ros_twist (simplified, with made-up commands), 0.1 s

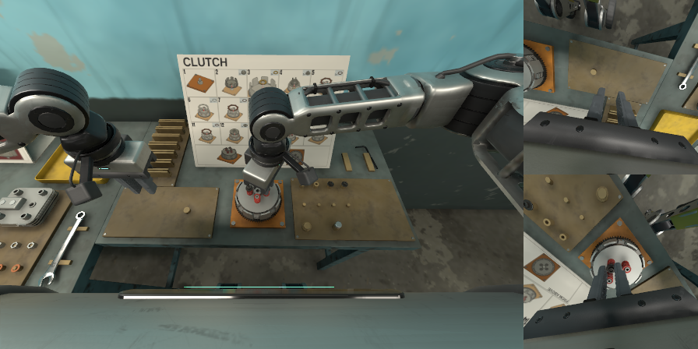R 332 -13 93, 0 0 -100, -88 48 0, 15. L 306 250 133, 0 0 -100, 1 100 0, 22. Base. Head 0 57. Camera 110 0 489, 54 0 -84, 0 -100 0

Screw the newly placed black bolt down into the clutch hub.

right_twist: {linear: {x: 0.002, y: -0.002, z: -0.003}, angular: {x: 0.00, y: 0.00, z: 2.25}}
right_gripper: {position: 0.015}
left_twist: {linear: {x: 0.000, y: 0.000, z: 0.000}, angular: {x: 0.00, y: 0.00, z: 0.00}}
left_gripper: {position: 0.022}
cmd_vel: {linear: {x: 0.000, y: 0.000}, angular: {z: 0.00}}
head: {pan: 0.00, tilt: 0.00}
